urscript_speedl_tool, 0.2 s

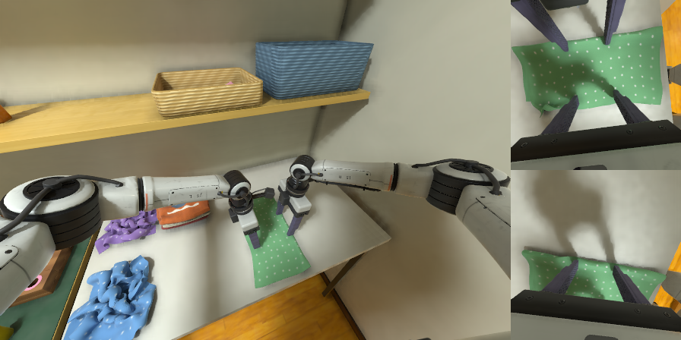R 111 566 367, -9 99 -3, 33 0 -94, 84. L -11 566 321, 15 99 5, 32 -1 -95, 84. Base. Head -12 40. Camera 1378, 0 64 77, 100 0 0

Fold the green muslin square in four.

speedl(in_tool([0.004, 0.000, 0.033, 0.00, 0.00, 0.00]), a=5) # right
rq_move(88) # right
speedl(in_tool([-0.005, 0.001, 0.029, 0.00, 0.00, 0.00]), a=5) # left
rq_move(88) # left
set_base([0.000, 0.000, 0.00])
set_head([0.00, 0.00])
